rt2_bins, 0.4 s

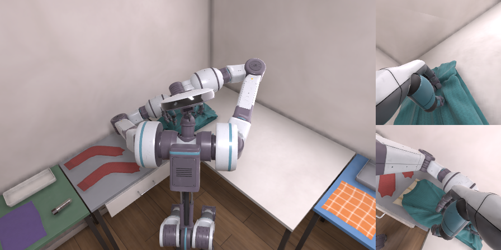R 391 135 262, -14 -16 -98, 66 72 -21, 40, tips 22 27 153, 30 88 155, 6 88 154. L 707 -2 64, 4 -2 -100, -76 65 -4, 24, tips 21 -36 153, 29 -81 155, 6 -81 155. Base. Camera -788 -133 1292, 74 10 -66, 9 -99 -5

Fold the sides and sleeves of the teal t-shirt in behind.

0 128 128 128 128 128 128 168 128 128 128 128 128 128 128 128 128 128 128 128 128 128 128 126 128 136 127 129 124 128 128 126 127 128 128 128
